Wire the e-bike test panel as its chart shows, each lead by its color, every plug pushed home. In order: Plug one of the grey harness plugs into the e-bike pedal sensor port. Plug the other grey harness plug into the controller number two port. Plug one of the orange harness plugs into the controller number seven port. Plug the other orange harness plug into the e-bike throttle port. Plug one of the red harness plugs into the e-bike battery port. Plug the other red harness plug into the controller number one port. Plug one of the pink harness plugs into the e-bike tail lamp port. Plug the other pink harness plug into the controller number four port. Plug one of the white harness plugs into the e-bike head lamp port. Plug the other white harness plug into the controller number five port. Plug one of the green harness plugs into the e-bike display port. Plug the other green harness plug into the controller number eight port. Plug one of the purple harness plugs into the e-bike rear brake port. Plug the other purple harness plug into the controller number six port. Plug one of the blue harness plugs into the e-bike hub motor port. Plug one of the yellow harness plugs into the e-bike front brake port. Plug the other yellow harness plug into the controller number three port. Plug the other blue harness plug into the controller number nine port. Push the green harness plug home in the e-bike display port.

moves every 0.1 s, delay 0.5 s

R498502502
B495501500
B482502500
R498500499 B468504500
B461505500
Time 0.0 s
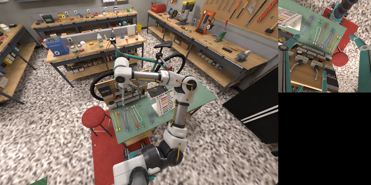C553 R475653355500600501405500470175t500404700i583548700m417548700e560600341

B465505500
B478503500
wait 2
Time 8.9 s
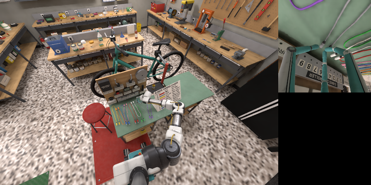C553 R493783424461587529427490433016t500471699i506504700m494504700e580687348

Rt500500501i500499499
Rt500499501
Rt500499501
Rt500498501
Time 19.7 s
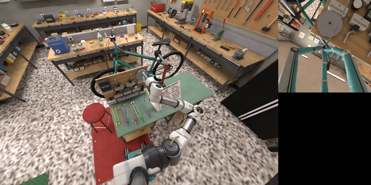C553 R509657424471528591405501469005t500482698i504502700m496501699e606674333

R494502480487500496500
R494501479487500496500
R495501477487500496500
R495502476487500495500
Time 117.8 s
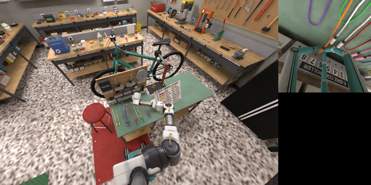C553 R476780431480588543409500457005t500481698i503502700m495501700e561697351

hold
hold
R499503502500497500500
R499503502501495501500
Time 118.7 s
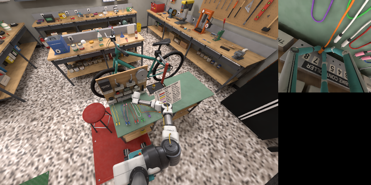C553 R475781433479588543410500456005t500481698i503502700m495501700e559697351

hold
Rt500512496i481489490m521490490
Rt500514496i478487489m524488489
Rt500516495i476486487m526487487
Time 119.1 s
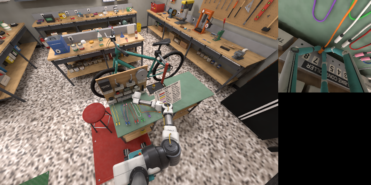C553 R475781434477587543411500454005t500481698i503502700m495501700e559697351

Rt500517494i475486486m527486486
hold
R497502504t500517495
R497502505
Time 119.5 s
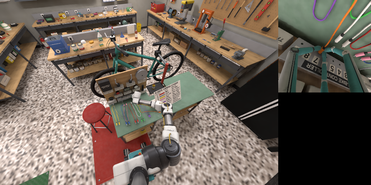C553 R475781434477587543411500454005t500481698i503501700m495501700e559697351

R496502506
hold
hold
hold
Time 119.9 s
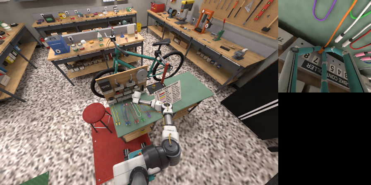C553 R475781434477587543411500454005t500481698i503501700m496501700e559697351

R497501505t500523492i467482481m533483481
R496501506t500525491i466481480m535482480
R496501507i465481479m535481479
hold
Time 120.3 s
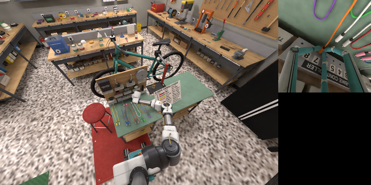C553 R474781435478587543411500454005t500481698i503501700m496501700e558697352

hold
hold
R496501507t500528489i462479476m538479476
R495501509i461478475
R494500510m539479475
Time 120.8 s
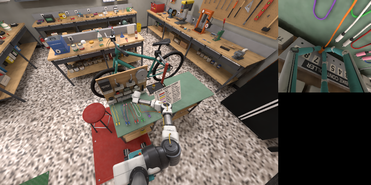C553 R474781435478587543411500454004t500481698i503501700m496501699e557697352

R493500511
R492500512m538478476
R492500512
hold
hold
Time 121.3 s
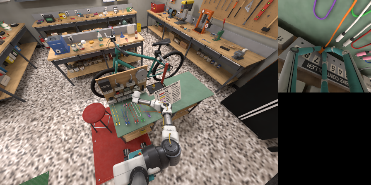C553 R474781436478588543411500454004t500482697i503501700m497501699e556697352

hold
hold
R495501506
R496502504
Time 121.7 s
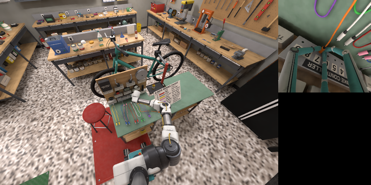C553 R473781437478588543411500454004t500482697i504501700m498501699e554697353

R497502503
Rt500528490
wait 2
Rt500489500i501503500m497502501
hold
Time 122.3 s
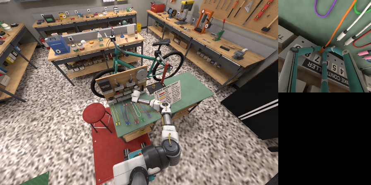C553 R473781437478587543411500454004t500482697i504500700m498501699e555697353

Rt500489500
Rt500496500m495504500
Rt500502500i498500499m492505501
Rt500505500m490506502
Rm487506503
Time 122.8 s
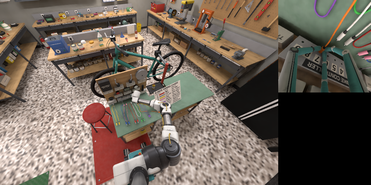C553 R473781437477587543411500454009t500477697i506501700m497501699e555697352

Rm486505504
Rm485504504
R496501504m486503504
Rm486501504
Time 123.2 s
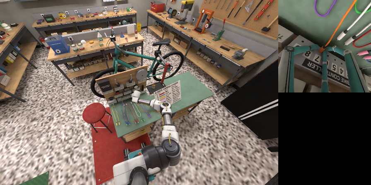C553 R473781437477587544411500454014t500473697i507504700m497503698e556697352

Rm487500504
Rm488499503
Rm489499502
R497499503m492499501
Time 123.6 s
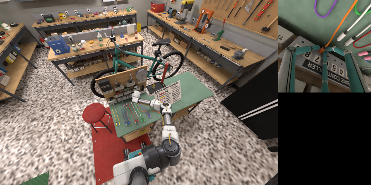C553 R473781437477587544411500454014t500474697i506503700m494504701e556697352

R498494499
R501488492
R506483481
R515483473497505500500
R524486468493514501500t500499501
R533491468489527502500t500498502m499500500e541492490
R542496468485540503500t500498502e536494490
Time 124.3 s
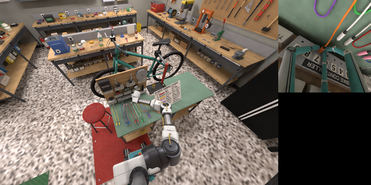C553 R474779435477587544411500454016t500474697i506503700m490502701e558697352

R548499469484550502500t500498501e531497489
R551501469485555501500e528499488
R552502469488557499500e525501488
R552502469492558497500e524502488
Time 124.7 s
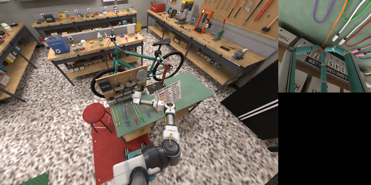C553 R480774427480589542407498462019t500474698i506503700m486502702e568695350

R552503469495558495500
R552503469498558494500
R552505470501558492500
R550509471504557490500
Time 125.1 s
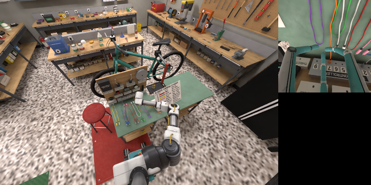C553 R497773415499595532402492519021t500471699i506503700m485502702e574695347

R546513473507553489500e516510486
R540516476508547488500
R532516481508538489500
R522515487507527492500e512505490
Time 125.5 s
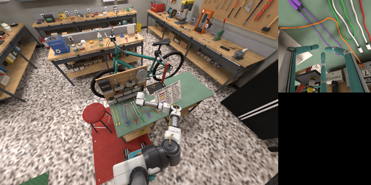C553 R517773403521596520436498577021t500471699i506503700m485502702e578698344

R513511493505517495500e513499493
Re513496495
hold
R499502501500501499500
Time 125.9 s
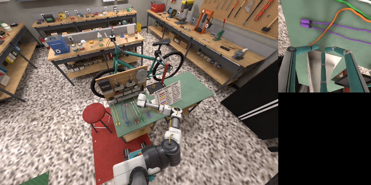C553 R534776393541591508491495599021t500471699i506503700m485502702e579703341

hold
hold
R500510500
R500517499
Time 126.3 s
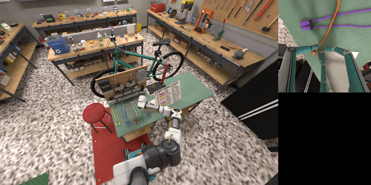C553 R540779389548588504510490599021t500471699i506503700m485502702e579703341

R501522499
R500521500499499499500
R499518500
R499514500
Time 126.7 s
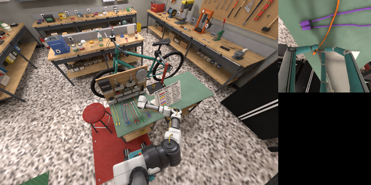C553 R540779389548588504511490599021t500471699i506503700m485502702e579704341

R499509498500500500500
R499505496
R498503491
R497502487
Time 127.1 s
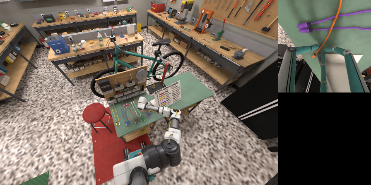C553 R541786389549587504510490599021t500471699i506503700m485502702e577706340

R498501484t500498501
R499499484500501500500t500497501
R505493488500502500500t500497501
R512486492500503500500t500499500e530486491
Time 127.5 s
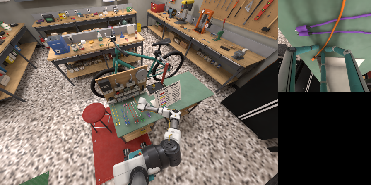C553 R541788387549587504510490599020t500472699i506503700m485502702e578707339

R523485494500504500500t500501500
R531488494500505500500t500502499
R537493494499505500500
R538495494499505499500
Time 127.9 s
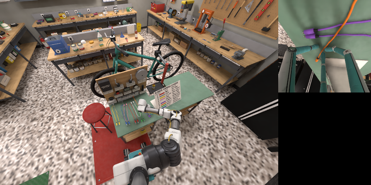C553 R541787381549587504511490599022t500469700i506503700m485502702e581707337

R532496496500505499500
R525498497
R514499499500502500500
R506500500
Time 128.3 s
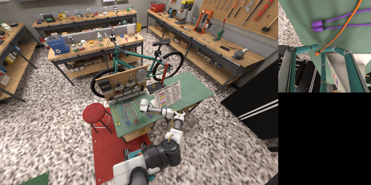C553 R549782379548587502515490598021t500471700i506503700m485502702e590703334

R501501501
hold
hold
hold
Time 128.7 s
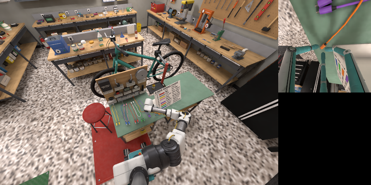C553 R560780377549587499520490597021t500471699i506503700m485502702e596700331

hold
hold
hold
hold
